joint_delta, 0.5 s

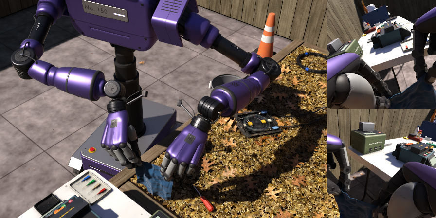R joints 79 -11 -96 88 -152 68 -71, 616 418 748, -1 44 -90, 98 17 7, 0, tips 27 69 219, 42 88 220, 12 89 220, -18 75 98, -39 74 89. L joints -23 59 25 126 60 -51 23, 609 572 748, 16 -24 -96, -99 1 -17, 0, tips 26 -71 219, 42 -91 220, 11 -90 220, -18 -75 98, -39 -74 89. Torso joints 344. Camera 1665 1085 2066, -69 -35 -63, -45 89 0

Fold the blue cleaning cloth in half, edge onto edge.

R421495496554393576518500t502521493i497490496m499490495r500500500l501499500 L379397568552472567430500t502479493i497510496m499510495r500500500l501500500
